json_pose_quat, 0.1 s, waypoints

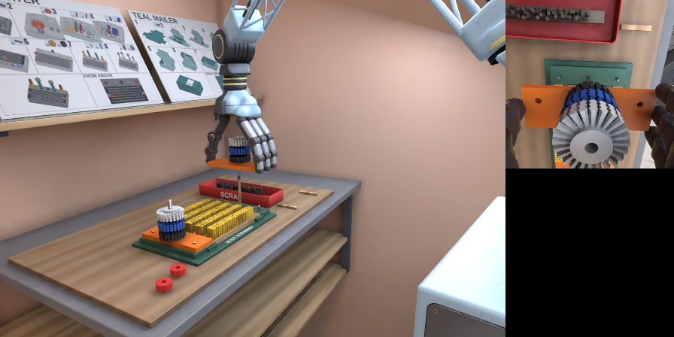R 750 -114 165, -1 0 -100, -99 -16 1, 151, tips 0 -89 176, 30 85 178, 0 86 179, -30 84 179. Camera 67 575 376, 66 -72 -24, -74 -67 -2
{"arm": {"position": [0.750, -0.114, 0.165], "rotation": [0.001, 0.762, -0.647, -0.004], "gripper": 0.151, "thumb": [0.000, -0.089, 0.176], "index": [0.030, 0.085, 0.178], "middle": [0.000, 0.086, 0.179], "ring": [-0.030, 0.084, 0.179]}}

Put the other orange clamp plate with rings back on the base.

{"arm": {"position": [0.747, -0.111, 0.157], "rotation": [0.004, 0.767, -0.642, -0.005], "gripper": 0.136, "thumb": [0.000, -0.075, 0.180], "index": [0.030, 0.073, 0.181], "middle": [0.000, 0.080, 0.181], "ring": [-0.030, 0.079, 0.181]}}
